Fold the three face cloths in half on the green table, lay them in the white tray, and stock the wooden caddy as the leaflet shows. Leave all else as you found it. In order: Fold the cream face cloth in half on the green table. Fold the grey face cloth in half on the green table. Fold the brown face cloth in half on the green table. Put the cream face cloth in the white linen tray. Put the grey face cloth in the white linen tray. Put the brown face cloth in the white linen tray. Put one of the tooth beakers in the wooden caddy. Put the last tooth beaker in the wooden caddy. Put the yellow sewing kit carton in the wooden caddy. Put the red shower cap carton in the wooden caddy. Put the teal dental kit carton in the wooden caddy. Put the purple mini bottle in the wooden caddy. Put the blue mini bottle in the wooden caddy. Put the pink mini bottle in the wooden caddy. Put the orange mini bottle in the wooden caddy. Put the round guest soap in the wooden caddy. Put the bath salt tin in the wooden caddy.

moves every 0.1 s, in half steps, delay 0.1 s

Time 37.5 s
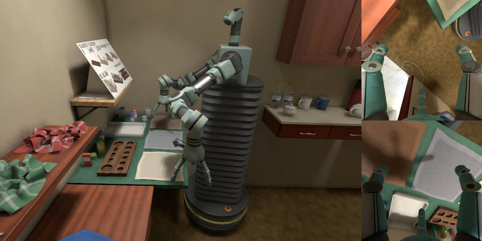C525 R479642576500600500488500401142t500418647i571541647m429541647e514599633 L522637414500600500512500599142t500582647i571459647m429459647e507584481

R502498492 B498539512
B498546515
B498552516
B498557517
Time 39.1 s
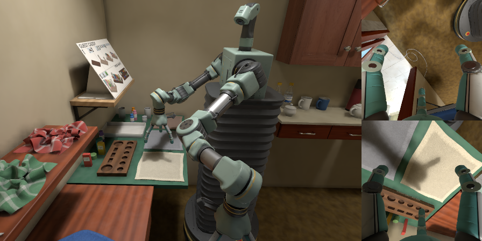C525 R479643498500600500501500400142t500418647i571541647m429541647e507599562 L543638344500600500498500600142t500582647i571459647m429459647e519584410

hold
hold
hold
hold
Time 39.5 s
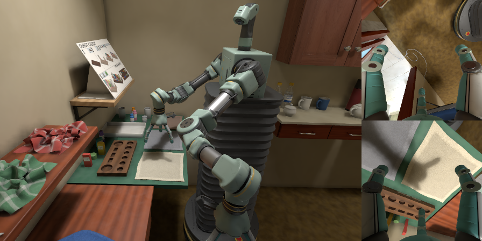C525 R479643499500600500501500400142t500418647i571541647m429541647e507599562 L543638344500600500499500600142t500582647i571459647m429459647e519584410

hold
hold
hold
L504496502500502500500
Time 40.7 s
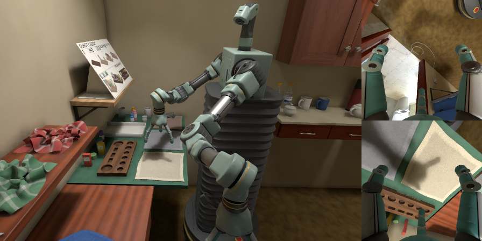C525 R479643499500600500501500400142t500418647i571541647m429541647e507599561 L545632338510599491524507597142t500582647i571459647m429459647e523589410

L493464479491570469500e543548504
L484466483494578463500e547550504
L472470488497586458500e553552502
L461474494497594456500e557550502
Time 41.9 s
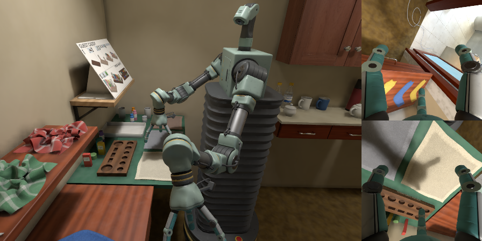C525 R479643499500600500501500400142t500418647i571541647m429541647e507599561 L516627340519585451580458457142t500582647i571459647m429459647e551611409

L394514604520620483500e544486466
L409518618524618483500e539482466
L427524631527612482500e535480466
L450532640528608480500e532480467
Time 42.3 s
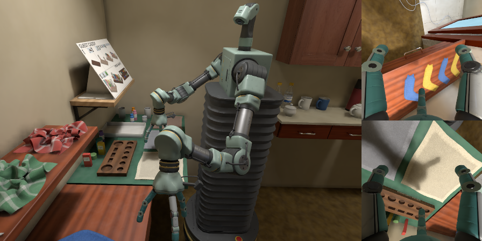C525 R479643499500600500501500400142t500418647i571541647m429541647e507599561 L496632360495591459518460410142t500582647i571459647m429459647e560609403

L473536643529600479500e529480470
L494538640529592479500e526482475
L512534632529582479500e520482479
L525532620529574479500e518484482
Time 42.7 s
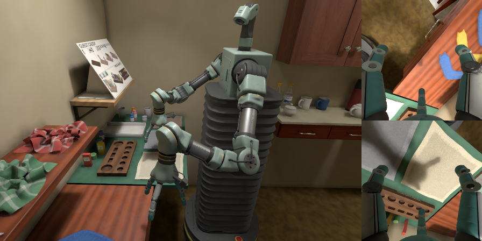C525 R479643499500600500501500400142t500418647i571541647m429541647e507599561 L493639382490597476467474409142t500582647i571459647m429459647e565607399

L532528606526564479500e514486485
L535522591524552483500e511488488
L534518575521542486500e507492490
L529512557516532490500
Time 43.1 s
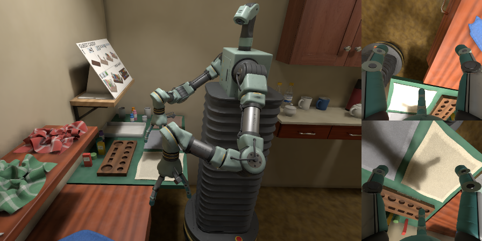C525 R479643499500600500501500400142t500418647i571541647m429541647e507599561 L499645402497600495431494428142t500582647i571459647m429459647e569604396

L523506539511522492500
hold
L506498510
hold
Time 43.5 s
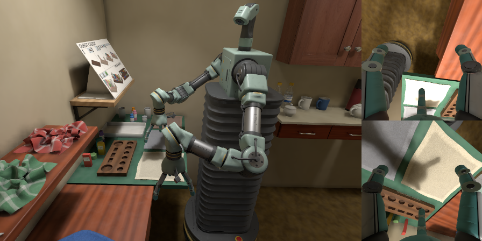C525 R479643499500600500501500400142t500418647i571541647m429541647e507599561 L502646406500600500424500434142t500582647i571459647m429459647e570603395

hold
L502496501500500500500
hold
Rt500508500i493496500m507496500 L500496504t500492500i493504500m507504500
R499496502500496500500t500512500i490494500m510494500 L494496513500498500500t500488500i489506500m511506500
R495496502500494500500t500511500i490494500m510494500 L484494523500496500500t500489500i490506500m510506500
R489496504500490500500t500509499i491495499m509495499 L474494534500494500500t500491500i491505500m509505500
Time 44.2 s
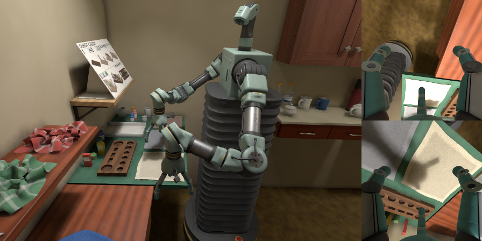C525 R479643499500600500502500400133t500425647i564537647m436537647e507599561 L502646407500600500425500434133t500575647i565463647m435463647e569603395

R487496504500488500500t500506500i491495500m509495500 L469492540500492500500t500494500i490506500m510506500
R486496506500488500500t500505500i491495500m509495500 L467492544500492500500t500495500i490506500m510506500
R486496506500488500500t500505500i490494500m510494500 L466492546500492500500t500495500i491505500m509505500
R487496504499488502500t500507500i490494500m510494500 L466492546499492502500t500493500i490506500m510506500
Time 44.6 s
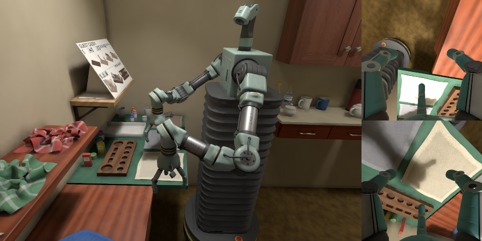C525 R476642499501600500508500400110t500435647i553531647m447531647e506598561 L497645413500600500427500431109t500565647i553470647m447470647e563603396

R487496504499488502500t500508500i490494500m510494500 L466492546499492502500t500492500i490506500m510506500e453508526
R487496504499488502500t500508500i490494500m510494500 L467492544499490502500t500492500i490506500m510506500e453510528
R486496506500488500500t500508500i490494500m510494500 L467494544500490500500t500492500i490506500m510506500
R484496505500486500500t500508500i490494500m510494500 L466494546502492501500t500492500i490506500m510506500
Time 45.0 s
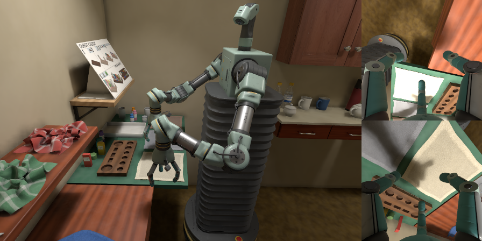C525 R473642499500600500516500401083t500445647i540523647m460523647e506598560 L490644421500600500431500427083t500555647i540477647m460477647e553603400

R485496504500486500500t500509500i490494500m510494500 L466494546502492501500t500492500i490506500m510506500e450490515
R485494504500486500500t500511500i495497500m505497500 L466492546500492500500t500490500i495503500m505503500e451486513
R487496504500488500500t500512500i495498500m505498500 L467492544500492500500t500488500i496502500m504502500
R487496504500488500500t500512500 L467492544500492500500t500488500
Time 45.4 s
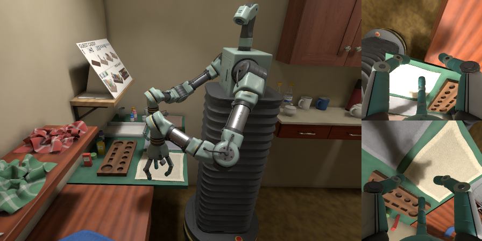C525 R470642500500600500524500403060t500457647i531518647m469518647e505597559 L483644428500600500435500424061t500544647i531482647m469482647e545602402

R487496504499488502500t500505499i491495498m509495498 L466492546500492500500t500497499i494503498m506503498
R487496504499488502500t500503500i499499500m501499500 L466492546499492502500t500492497i486508495m514508495
R487496504499488502500t500502500m499500500 L466492546499492502500t500497499i497502499m503502499
R486496506500488500500 L466494546499492502500t500491499i495503499m505503499
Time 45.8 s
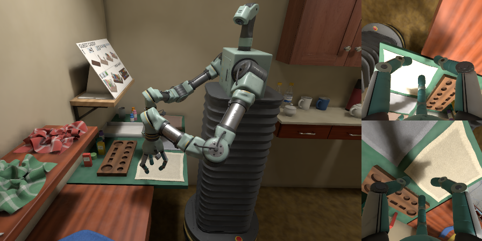C525 R467642500500600500531500405047t500465646i526515646m474515646e505596558 L477643436500600500439500421041t500534645i522487644m478487644e538601407

R487496504500488500500i502501500 L466492546500492500500t500502501i506497502m494497502
R487494504500488500500 L466494546500492500500t500501501i506496502m494496502
R487496504500488500500 L467492544502490501500e458504544
R486494506500486500500 L466492546502492501500
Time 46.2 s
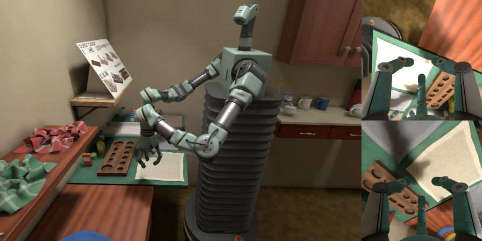C525 R464642500500600500538500407050t500467647i528516647m472516647e504595557 L471643443500600500442500418046t500533646i526485646m474485646e531601413

R486496506500486500500 L467492544500492500500
R486496506499488502500 L466492546499492502500i501500500m499500500
R487496504499488502500 L467494544499492502500
R487496504500488500500 L466492546499490502500
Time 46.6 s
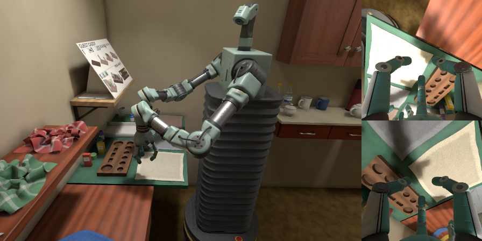C525 R462642501500600500544500410050t500467647i528516647m472516647e504594557 L466642449500600500446500416049t500533646i528483647m472483647e526601418

R489494504500488500500 L470492541500492500500
R491496504500490500500 L476492535500494500500
R496496504 L484494523500496500500
R498496504
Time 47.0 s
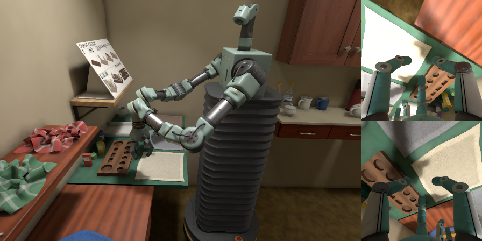C525 R459642501500600500550500413050t500467647i528516647m472516647e503592556 L460642456500600500450500413050t500533646i529484647m471484647e520600424

hold
hold
hold
hold
hold
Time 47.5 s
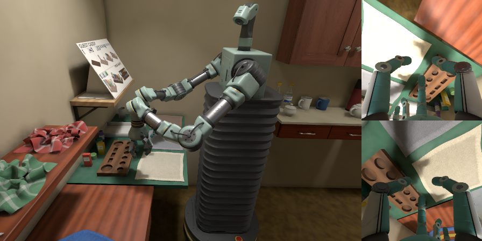C525 R458642501500600500551500414050t500467647i528516647m472516647e503592556 L459642458500600500451500413050t500533646i529484647m471484647e519600426

R504496504 L504496504
R506494505 L504494504
hold
hold
L504494502
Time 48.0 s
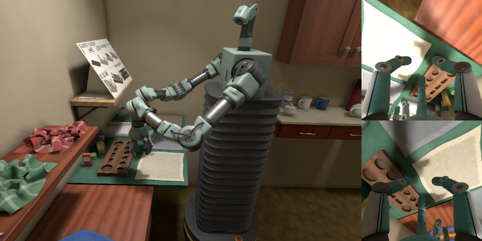C525 R459641502500600500551500414050t500467647i528516647m472516647e503592556 L459641458500600500451500413050t500533646i529484647m471484647e519600425

hold
R504496502
L504498502
R504506502e501512494 L504506502e499516511
R504520502e501526494 L504522502e499532511
R504542502e503544495 L503540504e499548511
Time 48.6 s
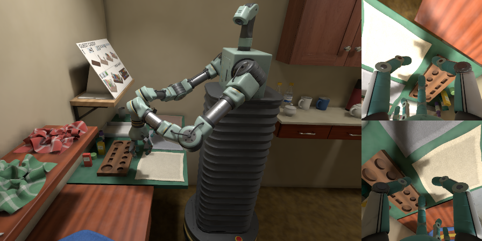C525 R459643502500600500551500414050t500467647i528516647m472516647e503594556 L459642458500600500451500413050t500533646i529484647m471484647e519601426

R503556504e503554495 L501556503e499558511
R503562504e503556495 L501560503e500560509
R503556504e500554496 L502556501e498558508
R504550502e499552497 L502552501e498554504
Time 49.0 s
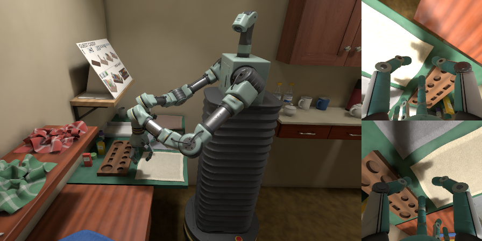C525 R459652502500600500551500414050t500467647i528516647m472516647e504601556 L459652458500600500451500413050t500533646i529484647m471484647e520609427

R504550502e499552497 L504550502e497554505
R503548504e497550496 L504548502e496552503
R503548504e497550496 L504546502e496552504
R503540504e496548498 L502540501e493548501
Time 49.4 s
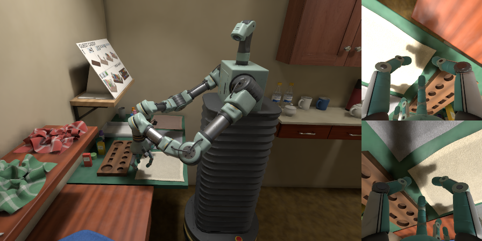C525 R459662502500600500551500414050t500467647i528516647m472516647e504613556 L459662458500600500451500413050t500533646i529484647m471484647e520621427

R504526502e495536497 L502526501e493536501
hold
hold
hold
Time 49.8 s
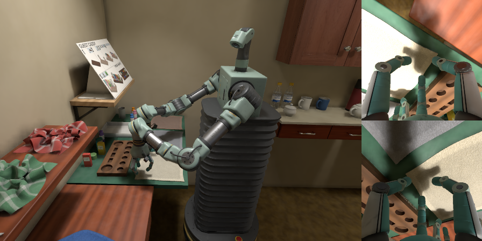C525 R459666502500600500551500414050t500467647i528516647m472516647e503618556 L459666458500600500451500413050t500533646i529484647m471484647e519625426

hold
hold
hold
R502502501 L503502504
R502506501 L502506505
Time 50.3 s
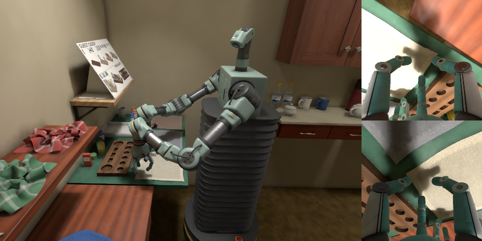C525 R459666502500600500551500414050t500467647i528516647m472516647e503617556 L459666458500600500451500413050t500533646i529484647m471484647e519625426

R504512502 L502512505
R503516504 L502516505
R503520504498498499500 L500520504
R503520504 L499520506
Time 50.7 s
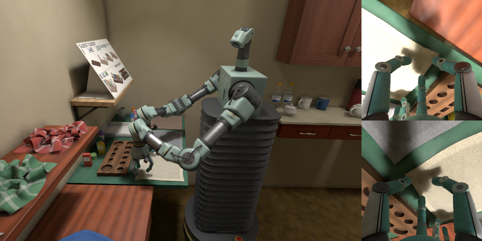C525 R459669502500600500551500414050t500467647i528516647m472516647e504618555 L459669458500600500451500413050t500533646i529484647m471484647e520627428

R504516502 L499516506
R504512502 L502512505
hold
L504502502500498500500
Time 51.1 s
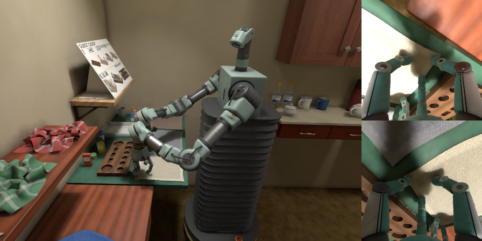C525 R459672502501600500552499415050t500467647i528516647m472516647e505619555 L458672459500600500451500413050t500533646i529484647m471484647e520628429

hold
hold
L501496503
R501498503
R501500503 L501498503
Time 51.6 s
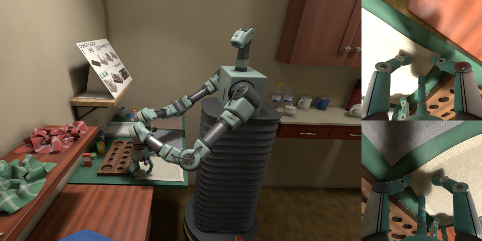C525 R459672502501600500552499415050t500467647i528516647m472516647e505619555 L459672459500600500452500412050t500533646i529484647m471484647e521629429

R502502501 L504502502
R504504502 L504504502
R504506502 L504506502
R504506502 L502506501
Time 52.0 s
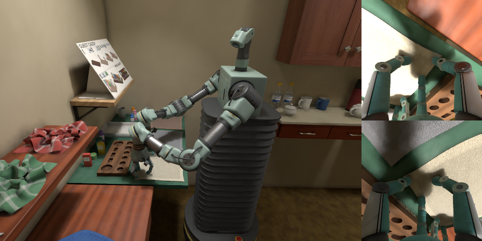C525 R459673502500600500552499415050t500467647i528516647m472516647e505620555 L459673459500600500452500412050t500533646i529484647m471484647e521629429

R503506504 L504506502
R504506502 L504506502
R503508504 L504504502
hold
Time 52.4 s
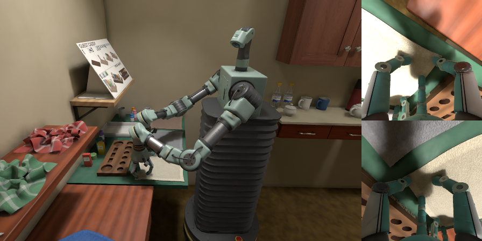C525 R459674502500600499552499415050t500467647i529516646m472516646e505620555 L459674459500600500452500412050t500533646i529484646m471484646e521629430

R503504504
hold
Rt500501500
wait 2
R504504502t500502500i497499500m503499500 Lt500498500i497501500m503501500
Rt500506498i492496498m508496498 Lt500493499i491505498m509505498
R504504500t500512496i485491494m515491494 L503504504t500487496i484509494m516509494
Rt500519493i478487490m522487490 L504504504t500481493i476514489m524514489
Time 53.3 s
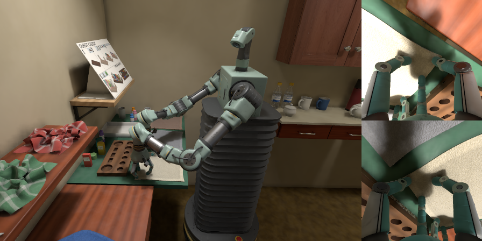C525 R459674501500600499552499415045t500469646i526515646m473515646e505620555 L459674459500600500452500412044t500530646i526485646m474485646e521629430

R506502501t500519493i477487489m524486488 Lt500482493i479512490m522513489
R506500501t500513496i486492494m515491493 L506498505t500490497i489506496m511507496
R506498501t500506499i495497499m506497499 L506496505t500497501i499501502m502501502
R506500501t500500503i501501503m501500503 L506498505t500501503i503498504m496498505
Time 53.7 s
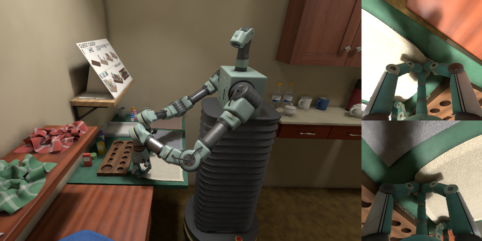C525 R459675501500600500552499415003t500487640i506503638m492504638e505620554 L459675460500600500452500412003t500514641i506496638m494497638e521630430

R506504501t500498503i503503504m498501503 L504502504t500501502i504498504m496497504
R507506499t500498503i504503505m497502504 L504506504t500505502i507496504m493496504
Rt500498502i504503504m497502503 L504506504t500506503i509495505m491495505
Rt500496503i506504504m494503504 L505504507t500507504i510494505m490494505
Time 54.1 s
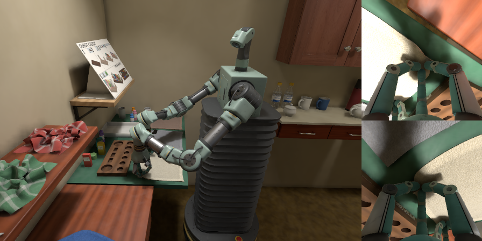C525 R459675501500600500552500415007t500486643i509505642m491505642e506620554 L459675460500600500452500412009t500515643i510494642m490494642e522630430

R508506497t500495503i508504504m493504504
R508504497t500493504i508505504m492505504 Lt500507505i508494505m491495505
Rt500494504m494504504 L504506504t500504502i503498502m497498502
R507506499t500494504i506504504m494504504 L506504505t500499500i496502499m504502499
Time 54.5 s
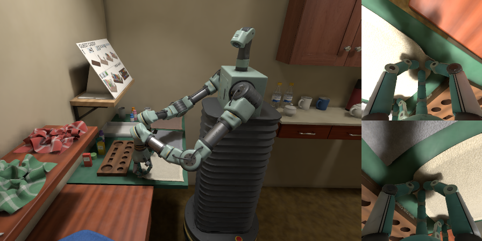C525 R460674501500600500552500415012t500485644i512506644m488507644e506620554 L459674460500600500452500412015t500516644i514493644m487492644e521630430

R507506499t500498501i501501501m499501501 Lt500493497i489506495m511506495
R507506499t500503499i494497498m506497498 L506504505t500489495i484508491m515508491
R507506499t500509496i487493493m513493493 L505504507t500483491i480511486m520511486
R507504499t500513494i482491490m518491490 Lt500486493i486508490m514508490
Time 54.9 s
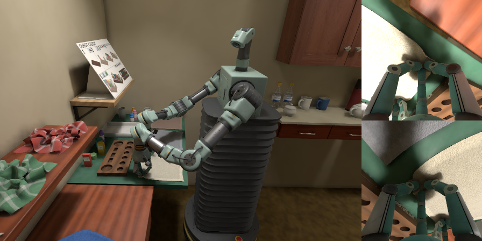C525 R460674500500600500552500415012t500484645i512506644m488506645e506620554 L459675460500600500452500412001t500513643i506497641m495497641e522630430

R508502497t500518491i480489486m520489486 L507502508t500485492i484509489m516509489
Rt500517491i483491488 Lt500484492i483509488
R510502494t500518490i481490486m518490486 L507504508
Lm517509488
